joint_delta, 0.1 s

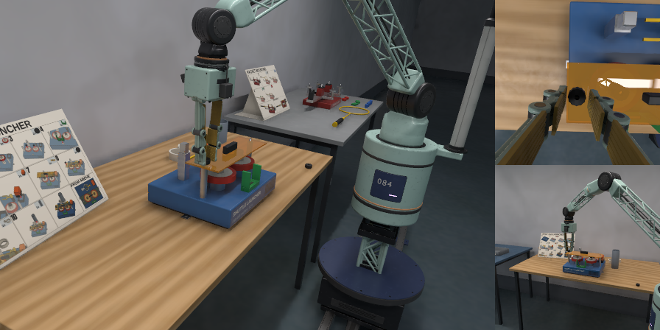R joints 29 46 76 0 59 -113, 834 -451 195, 0 0 -100, -99 11 0, 37. Torso joints 39. Base. Camera 1726 73 570, -85 -38 -36, -44 89 9

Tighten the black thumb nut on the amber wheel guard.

R500501500500500290500 B500500500
